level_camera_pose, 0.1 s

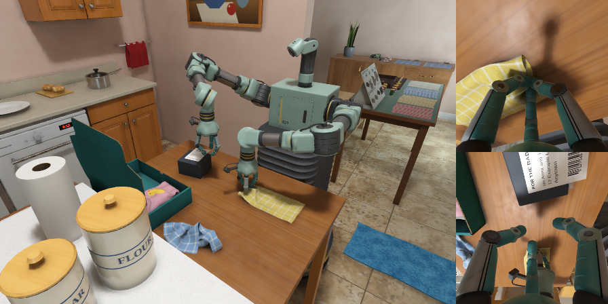R -90 564 995, 0 100 0, 92 0 38, 42, tips 0 -20 147, 41 23 147, -17 10 147. L 68 694 906, 0 100 0, -79 0 61, 0, tips 0 2 146, 7 -3 143, -5 -6 145. Base. Camera 710, -1 50 87, 100 1 0
R478641499500600500592500538042t500500500i500500500m500500500 L517674476500600500421500561000t500500500i500500500m500500500 B500500500

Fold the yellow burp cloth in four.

L517674476500600500421500561033t500478482i476513480m526518475
